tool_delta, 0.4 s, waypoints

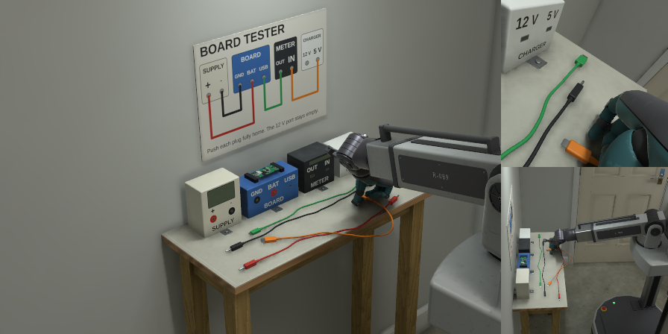R 258 1044 1809, -14 98 12, 76 3 65, 14, tips 17 25 104, 17 73 103, 7 34 83, -9 31 75, -17 31 67. Base. Camera 1041, -2 46 89, 100 4 0

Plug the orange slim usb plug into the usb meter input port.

R502500491500500500509t500494502i499504502m500502505r500500503l499501504 B500500500
